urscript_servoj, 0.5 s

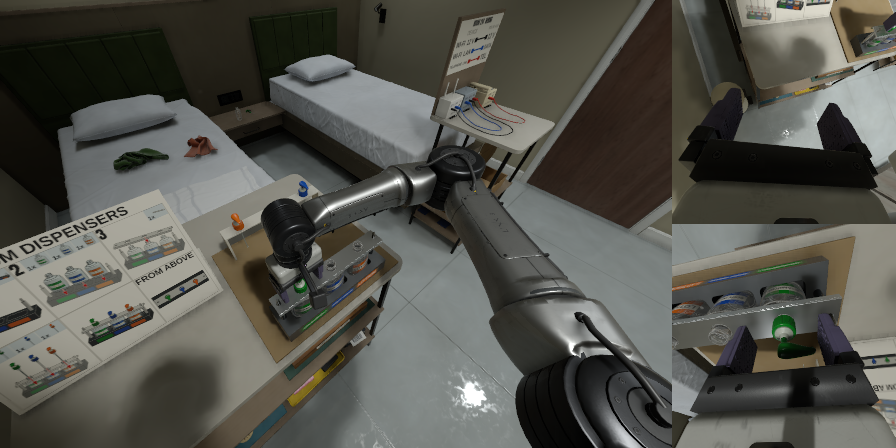R joints 89 51 -90 120 -91 89 -102, 447 -211 150, 0 0 -100, 15 99 0, 76. L joints -6 64 51 135 -77 88 4, 336 398 327, 61 -48 -63, -57 -82 7, 94. Torso joints 334. Base. Head -49 47. Camera 212 -60 623, 44 -51 -74, -76 -66 0
servoj([1.5546, 0.8844, -1.5791, 2.0887, -1.5876, 1.5553, -1.7882]) # right
rq_move(48) # right
servoj([-0.1028, 1.1097, 0.8912, 2.3589, -1.3496, 1.5427, 0.0778]) # left
rq_move(0) # left
set_torso([0.334])
set_base([0.000, 0.000, 0.0000])
set_head([-0.8566, 0.8261])

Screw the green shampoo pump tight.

servoj([1.5499, 0.8826, -1.5915, 2.0868, -1.5962, 1.5452, -2.7679]) # right
rq_move(119) # right
set_base([0.000, 0.000, -0.0001])
